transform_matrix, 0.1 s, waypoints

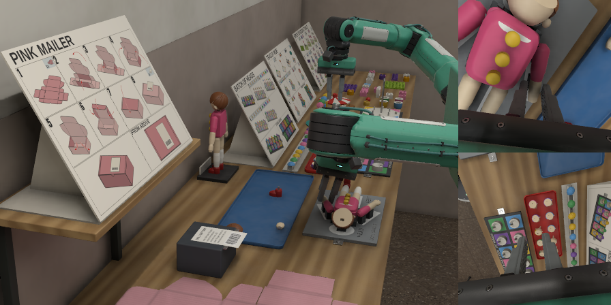R 436 -385 255, -1 -1 -100, 98 -18 -1, 23. L 457 -53 51, 22 4 -97, 95 20 23, 21. Base. Camera 538 1589 773, 11 -93 -34, -99 -12 1
right matrix: 0.182 0.983 -0.010 0.436 0.983 -0.182 -0.009 -0.385 -0.010 -0.008 -1.000 0.255; gripper: 0.023
left matrix: -0.200 0.954 0.224 0.457 0.980 0.197 0.039 -0.053 -0.006 0.227 -0.974 0.051; gripper: 0.021
base: 0.000 0.000 0.000

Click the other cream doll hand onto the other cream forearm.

right matrix: 0.183 0.983 -0.009 0.435 0.983 -0.183 -0.009 -0.385 -0.011 -0.007 -1.000 0.255
left matrix: -0.206 0.952 0.225 0.460 0.978 0.202 0.042 -0.050 -0.006 0.229 -0.973 0.068
base: 0.000 0.000 0.001
